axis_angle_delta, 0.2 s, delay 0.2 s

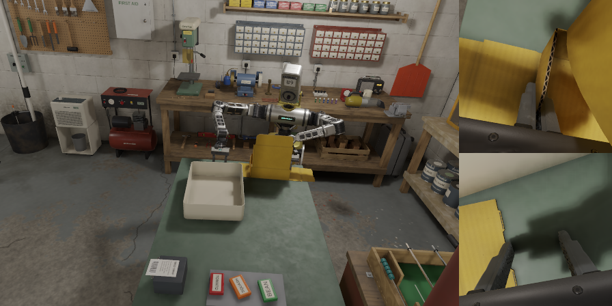R 544 -364 875, 38 5 -93, 15 -99 1, 60. L 496 66 878, 46 8 -88, 16 -99 0, 3. Base. Camera 2134 29 1926, -85 -18 -50, -23 97 5

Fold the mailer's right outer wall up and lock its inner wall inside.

right position: 0.1 0.9 0.7; rotation: 0.53 0.66 0.54 0.6; gripper: 6.2
left position: 0.4 0.0 -1.7; rotation: -0.20 0.83 -0.52 0.8; gripper: 0.3
base: 0.0 0.0 0.0
